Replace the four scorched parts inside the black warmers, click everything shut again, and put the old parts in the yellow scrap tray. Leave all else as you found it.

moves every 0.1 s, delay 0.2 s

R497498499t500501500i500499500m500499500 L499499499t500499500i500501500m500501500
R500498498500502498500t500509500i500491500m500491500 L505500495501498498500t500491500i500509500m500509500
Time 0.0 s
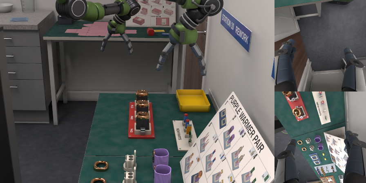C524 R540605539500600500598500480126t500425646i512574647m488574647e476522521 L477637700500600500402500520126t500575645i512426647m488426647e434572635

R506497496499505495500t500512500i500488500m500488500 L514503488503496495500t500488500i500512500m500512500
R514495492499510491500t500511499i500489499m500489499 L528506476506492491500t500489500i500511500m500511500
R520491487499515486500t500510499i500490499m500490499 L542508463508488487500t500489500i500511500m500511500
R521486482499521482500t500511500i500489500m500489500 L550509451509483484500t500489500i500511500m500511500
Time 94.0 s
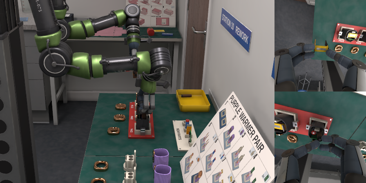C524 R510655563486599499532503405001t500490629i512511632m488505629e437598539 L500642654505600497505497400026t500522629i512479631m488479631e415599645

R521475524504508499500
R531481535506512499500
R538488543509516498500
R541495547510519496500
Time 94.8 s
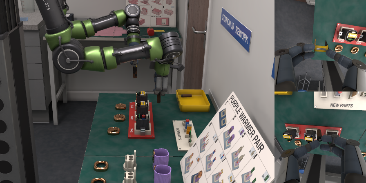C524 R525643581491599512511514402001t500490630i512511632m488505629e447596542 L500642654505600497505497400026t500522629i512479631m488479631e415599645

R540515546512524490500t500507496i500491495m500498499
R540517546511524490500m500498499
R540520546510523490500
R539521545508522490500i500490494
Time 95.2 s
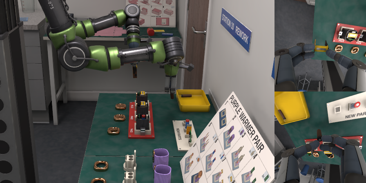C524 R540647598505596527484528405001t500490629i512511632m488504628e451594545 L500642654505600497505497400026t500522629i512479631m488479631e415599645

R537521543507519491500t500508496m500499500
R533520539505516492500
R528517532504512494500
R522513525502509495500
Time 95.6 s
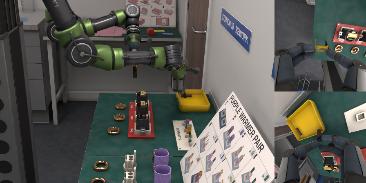C524 R552653611519593532468537413000t500490629i512511632m488503628e455592549 L500642654505600497505497400026t500522629i512479631m488479631e415599645

R513508515
R506504507
Rt500505497i500491495m500501501
Rt500503499i500493496m500503502
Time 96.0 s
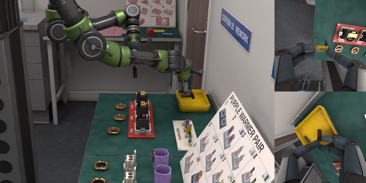C524 R560658620527590533461542418000t500490630i512512632m488503628e462588555 L500643654505600497505497400026t500522629i512479631m488479631e415599645

R499499500m500503501
Rt500503498
hold
hold
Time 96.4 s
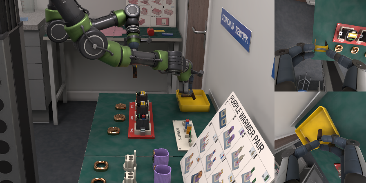C524 R561658621528590533460542418001t500490631i512511631m488505629e463588555 L500642654505600497505497400026t500522629i512479631m488479631e415599645

hold
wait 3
R501506501
R502513502
R502520502
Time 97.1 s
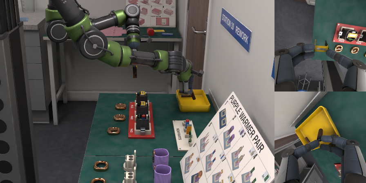C524 R561658621528590533461542418002t500489630i512511631m488506629e463588555 L500642654505600497505497400026t500522629i512479631m488479631e415599645

R501524501
R500522501 Lt500477485
R499518500
R499511499
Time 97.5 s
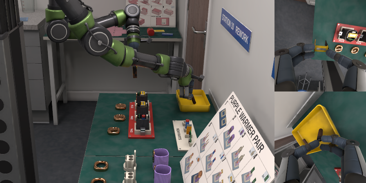C524 R562665622528590533461542418002t500489630i512511631m488506629e466586557 L500642654505600497505497400026t500522629i512479631m488479631e415599645

hold
hold
hold
hold
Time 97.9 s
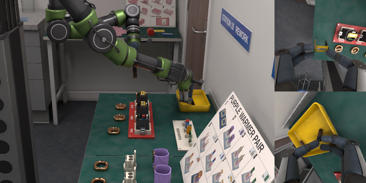C524 R562669622528590533461542418002t500489630i512511631m488506629e470583558 L500642654505600497505497400026t500522629i512479631m488479631e415599645

Rt500505497i500495498
hold
hold
Rm500499500
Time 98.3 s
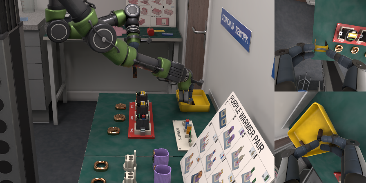C524 R562669622528590533461542418002t500490630i512511631m488506629e470583559 L500642654505600497505497400026t500522629i512479631m488479631e415599645

Rt500502499i500498499
Rt500499500i500501500m500501500
Rt500498500i500502500m500503500
Rt500496500i500503500m500504500
Rt500495500i500505500m500505500
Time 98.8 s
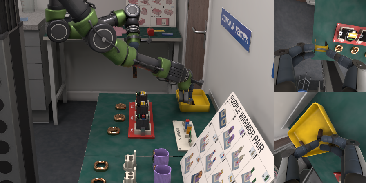C524 R562669622528590533461542418002t500490630i512511631m488505629e470583558 L500642654505600497505497400026t500522629i512479631m488479631e415599645

Rt500493500i500506500m500508501
Rt500495500i500503500m500508501
Rt500498500
hold
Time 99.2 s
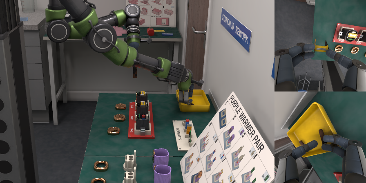C524 R562669622528590533460542418012t500484630i512516631m488511629e470583559 L500642654505600497505497400026t500522629i512479631m488479631e415599645

hold
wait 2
R499491499
R499481498
R497472486499501502500
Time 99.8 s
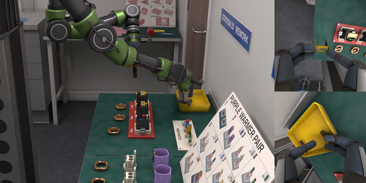C524 R562669622528590533460542418018t500482630i512517631m488517630e470583559 L500642654505600497505497400026t500522629i512479631m488479631e415599645

R495468469496502504500
R492473450492503507500
R490481437488504510500
R490489430485506513500
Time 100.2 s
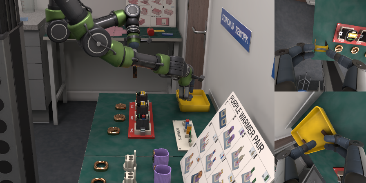C524 R561662619527591531460540418018t500482630i512517631m488517630e464587555 L500643654505600497505497400026t500522629i512479631m488479631e415599645

R490494427483506515500
R490498428483506516500
R490499429484506515500
R491502435486505513500
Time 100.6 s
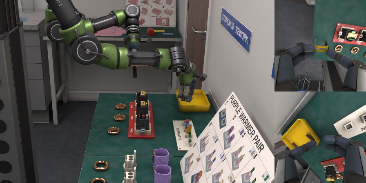C524 R558657598517597517452523416018t500482630i512517631m488517630e459591549 L500642654505600497505497400026t500522629i512479631m488479631e415599645

R492503443489504511500
R493507456492503508500
R495509470
R496509483
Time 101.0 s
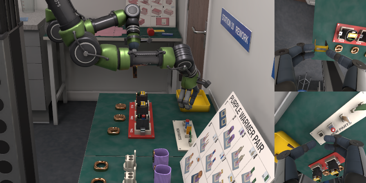C524 R555658577503600501445503417018t500482630i512517631m488517630e460591545 L500642654505600497505497400026t500522629i512479631m488479631e415599645

R498506492499500501500
hold
hold
hold
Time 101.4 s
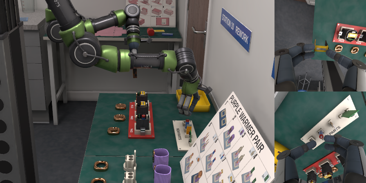C524 R554661569498600498444497418018t500482630i512517631m488517630e460591543 L500642654505600497505497400026t500522629i512479631m488479631e415599645

hold
hold
hold
Li500520488
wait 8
R498505499
R498512499
R498518499
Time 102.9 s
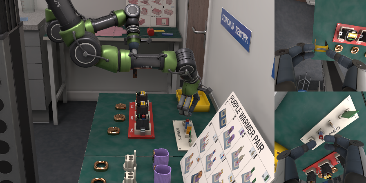C524 R554661569498600497444497417018t500482630i512517631m488517630e460591543 L500642654505600497505497400026t500522629i512479631m488479631e415599645

R498521500
R499519500
R499515500 Lm500519488
R498509500
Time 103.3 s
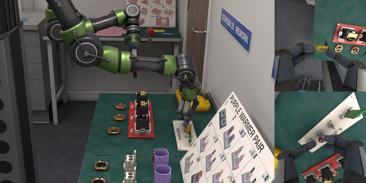C524 R554667569498600497444497417018t500482630i512517631m488517630e461591543 L500642654505600497505497400026t500522629i512479631m488479631e415599645

hold
Li500519489m500519489
hold
hold
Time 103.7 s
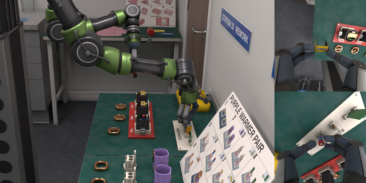C524 R554670569498600497444497417018t500482630i512517631m488517630e462590543 L500642654505600497505497400026t500522630i512479631m488479630e415599645

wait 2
Rt500502500i500499500
Rt500506500i500495500m500496501
Ri500495500
Rt500506499i500495500m500495500
Rt500506500i500495500m500495500
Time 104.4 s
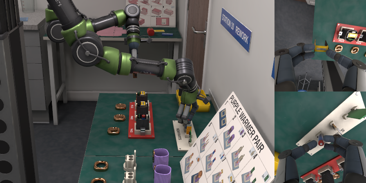C524 R553670569498600497444497417012t500485630i512514631m488515631e462590543 L500642654505600497505497400026t500522630i512479631m488479630e415599645

Rt500506500i500495500m500495500
Rt500501499i500499499m500499499
Rt500502497i500498498m500498498
Rt500504496i500497497m500496497
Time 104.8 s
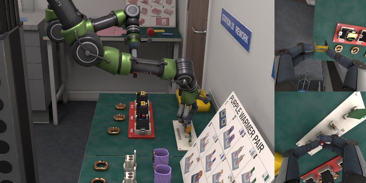C524 R553670569498600497444497417004t500490631i512510632m488511632e462590543 L500642654505600497505497400026t500522630i512479631m488479630e415599645

Rm500497498
Rt500505497m500496498
Rt500504498i500497499
hold
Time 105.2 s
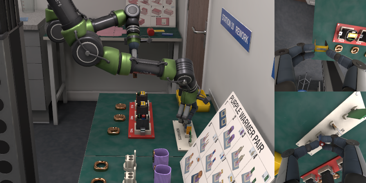C524 R553670569498600497444497417003t500490629i512510630m488511630e462590543 L500642654505600497505497400026t500522630i512479631m488479630e415599645

Rt500504498
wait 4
R500493499
R499485499
R499473499
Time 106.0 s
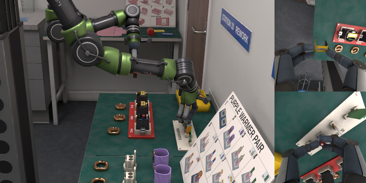C524 R553670569498600497444497417003t500491629i512510630m488511630e462590543 L500642654505600497505497400026t500522630i512479631m488479630e415599645

R496462500500499500500
R486452499500495500500
R473448498500490500500 Lt500476484
R456456496500483500500
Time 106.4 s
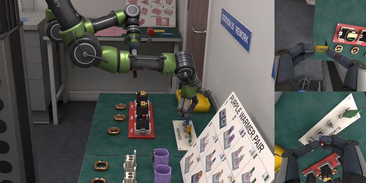C524 R553662569498600497444497417003t500491629i512510630m488511630e460591543 L500642654505600497505497400026t500522630i512479631m488479630e415599645

R445468495500477500500
R437482495501472500500
R436491495501470501500
R438497495501471501500
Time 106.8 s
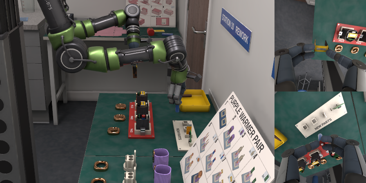C524 R540648568500600497460497408003t500491629i512510630m488511630e449595541 L500642654505600497505497400026t500522630i512479631m488479630e415599645

R443500495501474501500
R450502496501479501500
R457504497500485501500
R468507498500490500500
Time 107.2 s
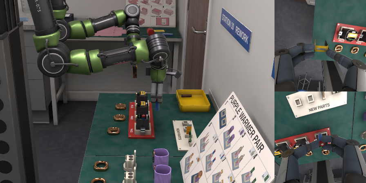C524 R521647566500600498490498401003t500491629i512510630m488511630e435598539 L500642654505600497505497400026t500522630i512479631m488479630e415599645

R479510498500494500500
R489508499
R495505499
hold
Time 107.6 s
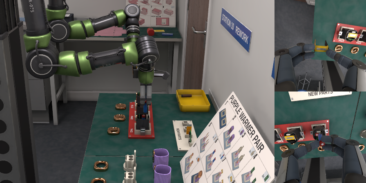C524 R512650566501600498501498400003t500491629i512510630m488511630e426599538 L500642654505600497505497400026t500522630i512479631m488479630e415599645

hold
hold
hold
hold
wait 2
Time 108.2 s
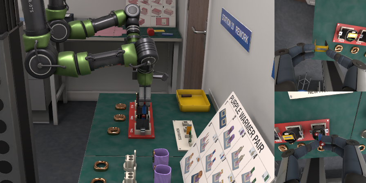C524 R511651566500600498502498400003t500491629i512510630m488511630e425599538 L500642654505600497505497400026t500522630i512479631m488479630e415599645

hold
hold
hold
hold
hold
hold
hold
hold
hold
hold
hold
hold
hold
hold
Lm500519490
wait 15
R497502500498500495500
R495505500495500491500
R494510500493500488500
R494513500493500487500
R495515500495500490500
